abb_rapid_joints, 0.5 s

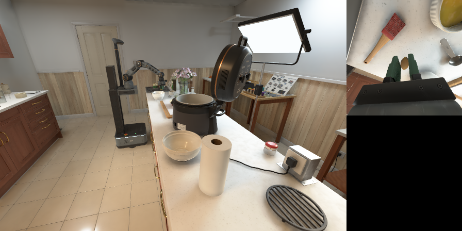R joints 34 45 76 0 59 -83, 520 -313 88, 1 -1 -100, 75 -66 1, 21. Torso joints 568. Base. Camera 204 -2320 545, 21 89 -40, 97 -24 -1
MoveAbsJ [34.2,45.1,75.8,-0.1,58.6,-83.0], vmax, fine, tool0;
g_MoveTo 21.0;
Set_torso [568.4];
Set_base [0.0,0.0,0.0];

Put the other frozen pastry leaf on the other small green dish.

MoveAbsJ [23.8,30.9,95.7,0.1,53.4,-92.6], vmax, fine, tool0;
g_MoveTo 19.8;
